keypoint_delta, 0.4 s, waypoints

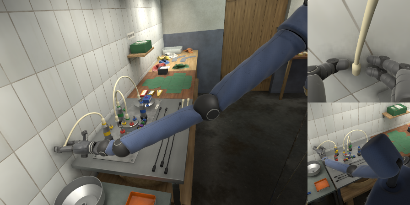R -552 572 684, -96 10 25, 26 55 79, 36, tips 0 -32 159, 15 27 160, -15 27 160. Base. Camera 701, -5 47 88, 99 12 0

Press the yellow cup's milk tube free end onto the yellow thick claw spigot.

R518497495501502504498497497t500503500i500500500m500500500 B500500500
